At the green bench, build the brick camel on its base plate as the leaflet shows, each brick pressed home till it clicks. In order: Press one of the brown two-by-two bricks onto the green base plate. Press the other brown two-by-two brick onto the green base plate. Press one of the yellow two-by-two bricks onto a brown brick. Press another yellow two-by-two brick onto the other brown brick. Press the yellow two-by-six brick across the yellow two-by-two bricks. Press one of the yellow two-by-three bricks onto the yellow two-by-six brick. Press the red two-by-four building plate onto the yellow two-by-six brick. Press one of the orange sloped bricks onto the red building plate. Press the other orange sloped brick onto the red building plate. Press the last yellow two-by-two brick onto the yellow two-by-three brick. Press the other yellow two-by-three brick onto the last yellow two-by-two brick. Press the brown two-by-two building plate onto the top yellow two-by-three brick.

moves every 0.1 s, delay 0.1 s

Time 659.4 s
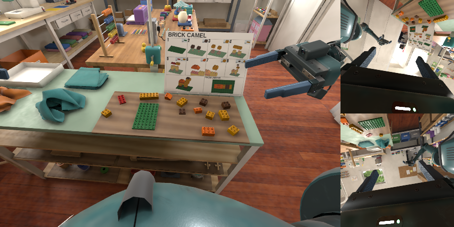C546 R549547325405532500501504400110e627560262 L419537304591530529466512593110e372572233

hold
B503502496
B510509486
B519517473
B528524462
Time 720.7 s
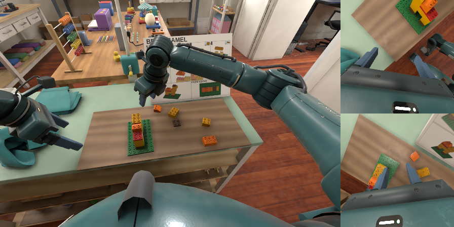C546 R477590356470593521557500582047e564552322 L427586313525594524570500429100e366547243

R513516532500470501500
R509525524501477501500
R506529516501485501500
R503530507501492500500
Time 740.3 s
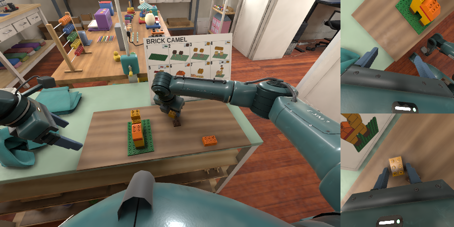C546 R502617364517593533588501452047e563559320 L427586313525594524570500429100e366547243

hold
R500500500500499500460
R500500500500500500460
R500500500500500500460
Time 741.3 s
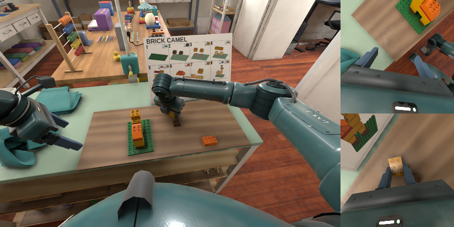C546 R502617364517593533588501452031e563560320 L427586313525594524570500429100e366547243

R500486500
R500475500
R500467500
R500461500
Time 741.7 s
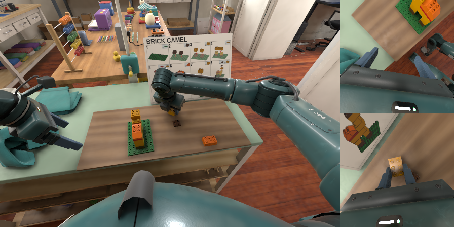C546 R502613364517593533588501452031e564557321 L427586313525594524570500429100e366547243

R499459499500499500500
R493460496499496500500e497478504
R486462492499492500500
R474470485500486500500
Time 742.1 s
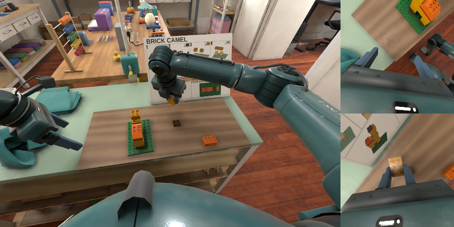C546 R501595363515593533589501454031e564550322 L427586313525594524570500429100e366547243

R464480479500480499500
R457490475500476499500
R454497473499474500500
R455500473499474500500e477497500
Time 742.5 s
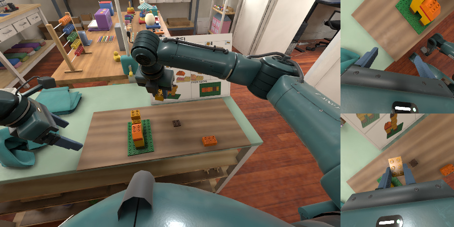C546 R487585355507593536598500480031e557545324 L427586313524594524570500429100e366547243

R458501475500476500500
R466504480500481500500
R476507485500487500500
R488508493500493501500
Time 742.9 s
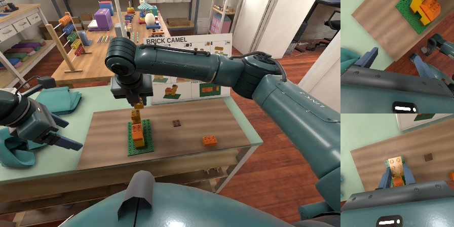C546 R470586345495593536599500514031e547545323 L427586313524594524570500429100e366547243

R496507498
R500506500
R500504500
R500502500
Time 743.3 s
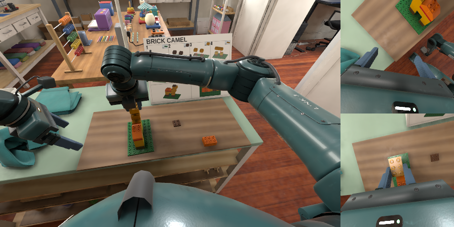C546 R466589343492593535598501520031e545547323 L427586313525594524570500429100e366547243

hold
hold
R500503501
R500505501
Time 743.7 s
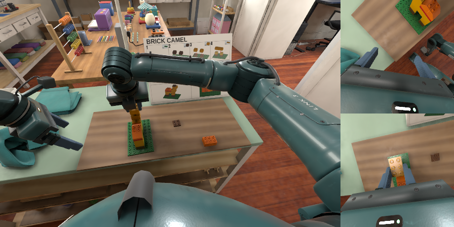C546 R466589343492593535598501520031e545547323 L427586313525594524570500429100e366547243

R500506501
R500505500
R499503499
R499503499500500499500
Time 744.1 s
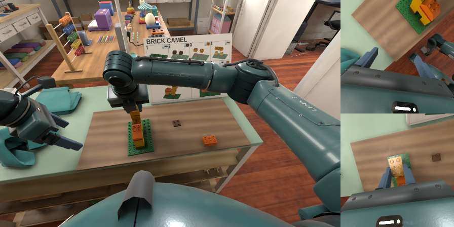C546 R466591343492593535598501520031e545548323 L427586313525594524570500429100e366547243

R500503498
R501503499
R502503500
R501504501
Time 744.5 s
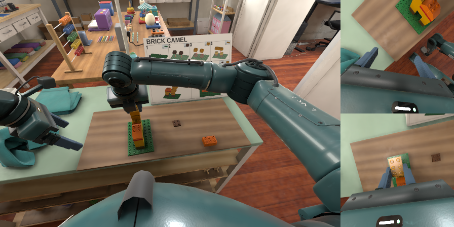C546 R466591343492593536598500520031e545548323 L427586313525594524570500429100e366547243

R500505501
R500506500
R500510500
R500514501
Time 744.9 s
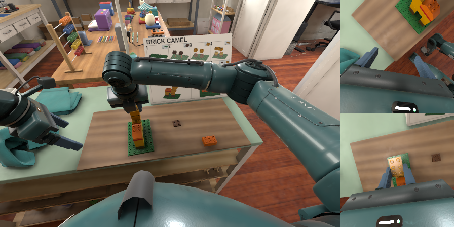C546 R466592343493593536598500520031e545548323 L427586313524594524570500429100e366547243

R500512501
hold
R500508500
R500504500
R500503500
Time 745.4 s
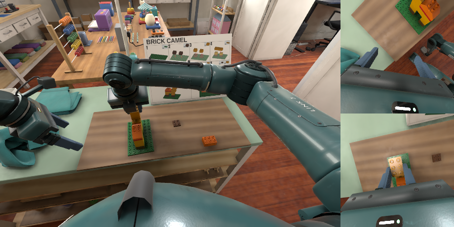C546 R466592344492593536598500520031e545549323 L427586313524594524570500429100e366547243

hold
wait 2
R500502499499500500516
R500500499
R501493500
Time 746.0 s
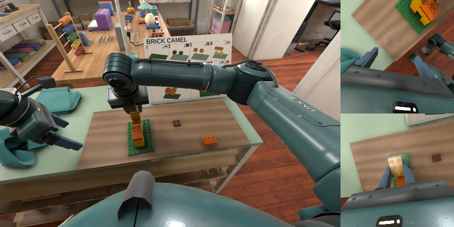C546 R466592343492593536598500520031e545549323 L427586313524594524570500429100e366547243

R504483501e504487502
R515476503e513485503
R528475506499500499500e524488503
R541483510498499499500e537494501
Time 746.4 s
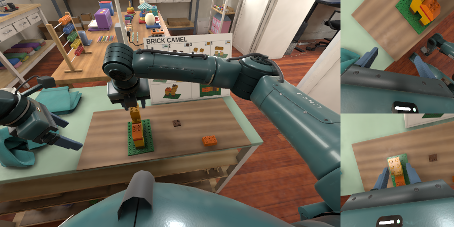C546 R469586344492593535598500520047e548545323 L427586313525594524570500429100e366547243

R549492511497499499500e545497499
R552499511497499499500
R550504511
R544512510498499500500
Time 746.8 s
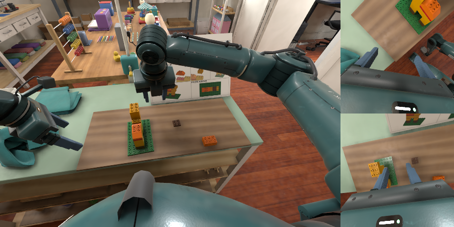C546 R488581348493594532598500521047e566543323 L427586312525594524570500429100e366547243

R535521508
R524528506499500499500
R514531503
R506531501
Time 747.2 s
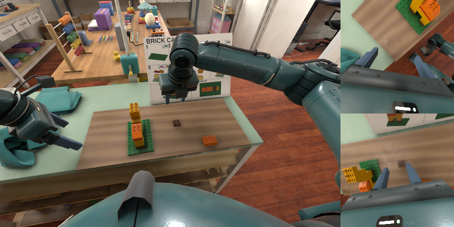C546 R504589351493595530597500522047e580548319 L427586313525594524570500429100e366547243

R502530501
R500529501e500509498
R500529500
R501524500
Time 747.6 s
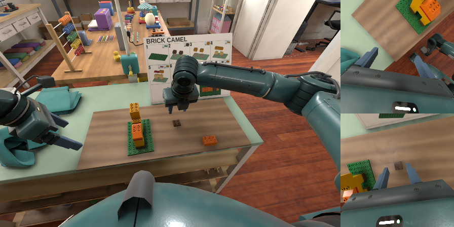C546 R505602352493595530597500522047e582553317 L427586313524594524570500429100e366547243

R501519499
R500511500
hold
hold
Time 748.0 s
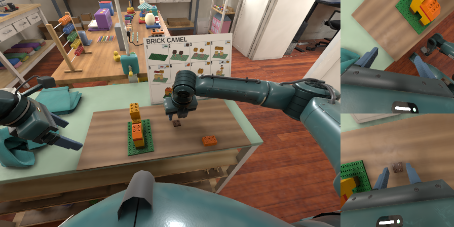C546 R506610352493595530597500522047e582557316 L427586313525594524570500429100e366547243

hold
R499509500
R499518500499500501500
R499522500
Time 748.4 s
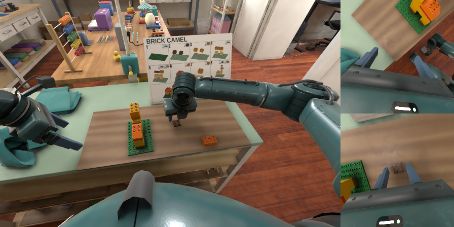C546 R505612352493595530597500522047e582558316 L427586313525594524570500429100e366547243

R500519500
R500511500
hold
hold
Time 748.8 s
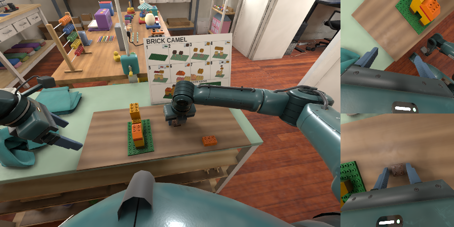C546 R505619352493595530597501522047e581561316 L427586313525594524570500429100e366547243

R501503500500500500460
R501503500500500500460
R500503500500500500460
R499503500500500500464
hold
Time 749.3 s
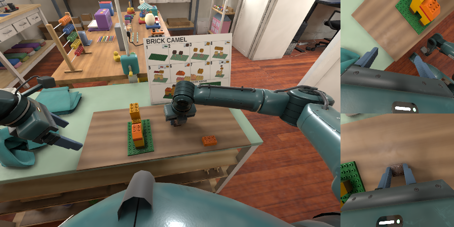C546 R505619352493595530597500522031e581561316 L427586313524594524570500429100e366547243

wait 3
R499496500
R499488500
R500474500
R500463500
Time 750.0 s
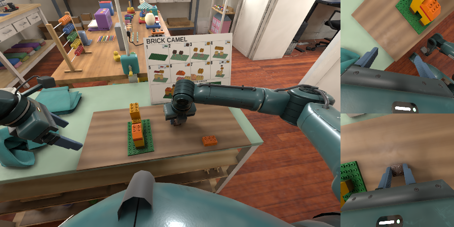C546 R505616352493595530597500522031e582560316 L427586312525594524570500429100e366547243

R500457500e501479505
R499457500e498476506
R496456499
R490457498499500500500
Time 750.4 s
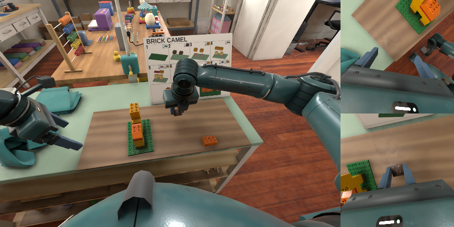C546 R505600352493595530598500522031e582552317 L427586313525594524570500429100e366547243

R477463495
R463472493500501500500
R452484490
R448494489500501500500
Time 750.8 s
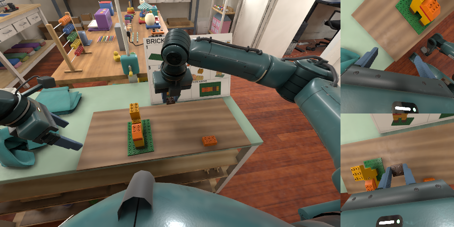C546 R496584350493595529598501522031e572545321 L427586313524594524570500429100e366547243

R447500489e448494505
R450502489
R460504491
R471506494
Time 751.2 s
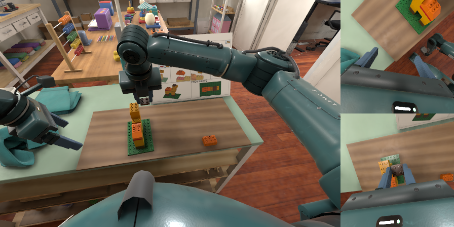C546 R474582345494595529598500521031e551543324 L427586312524594524570500429100e366547243

R484508497
R494508499500500500500
R500505500
R500503500
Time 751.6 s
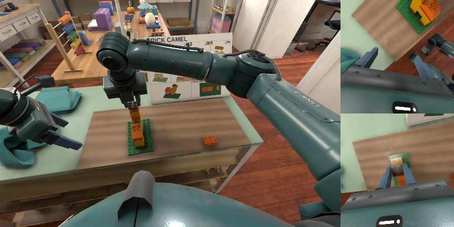C546 R466585344494595530598500521031e544544323 L427586313525594524570500429100e366547243

R500502500
hold
hold
hold
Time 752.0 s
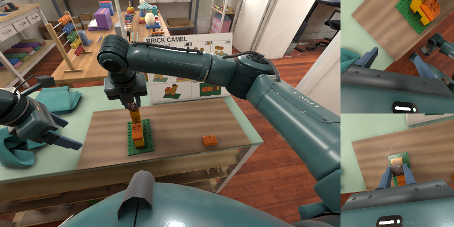C546 R466586344494595530598500521031e544544323 L427586313525594524570500429100e366547243

R501501500500501500500
R501502500501501500500
R501503500
R500504499
hold
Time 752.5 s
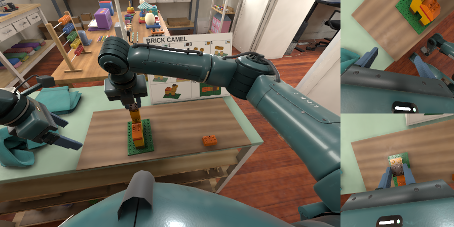C546 R466587344494595530598500520031e544545323 L427586313525594524570500429100e366547243

R499502498
R500503498
R501503498
R502503500
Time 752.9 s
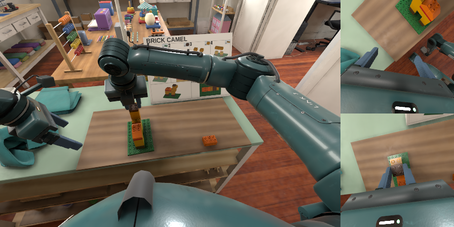C546 R466587344494595531598500520031e544545323 L427586313524594524570500429100e366547243

R501504501
R500505501
R500506500
R500510500
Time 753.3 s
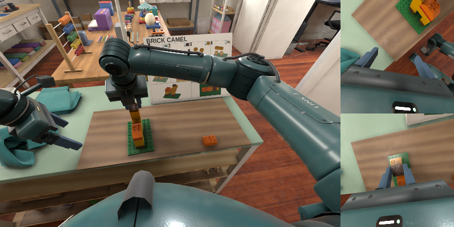C546 R466587344494595531598500520031e544545323 L427586313524594524570500429100e366547243

R500514501
R500512501
hold
R500508500
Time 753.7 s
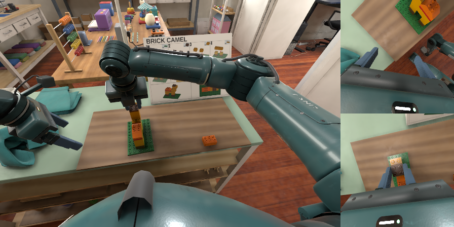C546 R466588344494595531598500520031e544546323 L427586313524594524570500429100e366547243

R500504499
R500503499
hold
hold
hold
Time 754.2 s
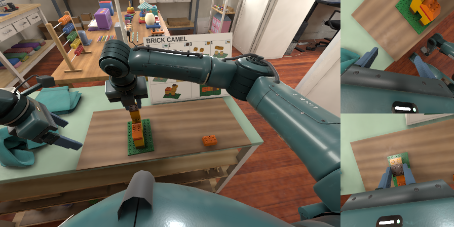C546 R466588344494595531598500520031e544546323 L427586313525594524570500429100e366547243

R500502500499500500516
R500500500
R502492500500499500500
R506484498500497500512
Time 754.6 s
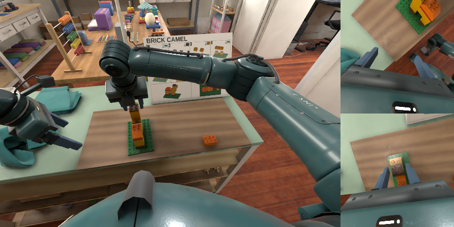C546 R466588344494595530598500520047e544546323 L427586312525594524570500429100e366547243

R518481494500491500500
R530482491500484500511e539493502
R541486488501478501500e552495500
R546492486501475501513e558498496
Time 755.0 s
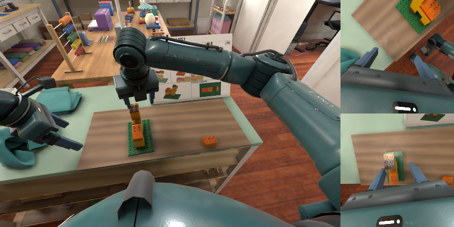C546 R476581341488595530593500536067e553545324 L427587313525594524570500429100e366548243

R548496485500475500500 Le500501501
R548493485500475500514
R549495484501474500500
R549498484500474500511
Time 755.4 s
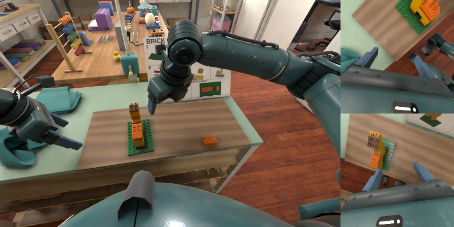C546 R493578335478594525577500564087e578543320 L427586313525594524570500429100e366546243

R546500485500476500500
R540503487500479500503
R528509491500486500500
R516513495499492500500
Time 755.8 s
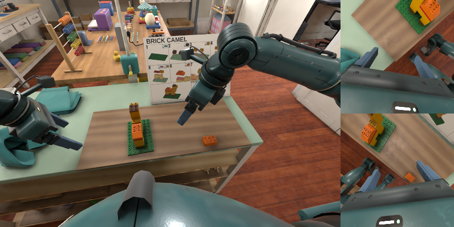C546 R514578328470594517548500588100e601545308 L427586313525594524570500429100e366546243

R506510498
R501504499500499500500
R500500500
hold
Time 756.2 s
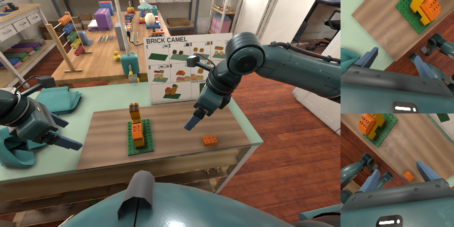C546 R517581327469594515543500590100e605546304 L427586313525594524570500429100e366546243

hold
hold
hold
hold
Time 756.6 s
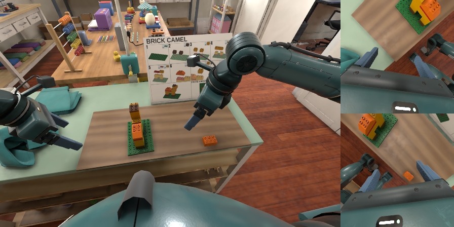C546 R517581327469594515543500590100e606546304 L427586313525594524570500429100e366546243

hold
hold
hold
hold
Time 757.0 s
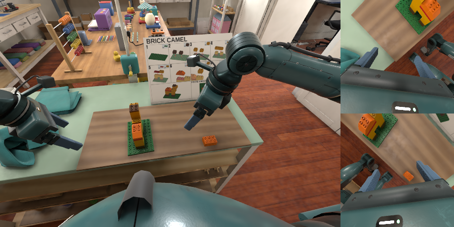C546 R517581327469594515543500590100e606546304 L427586313525594524570500429100e366546243

done
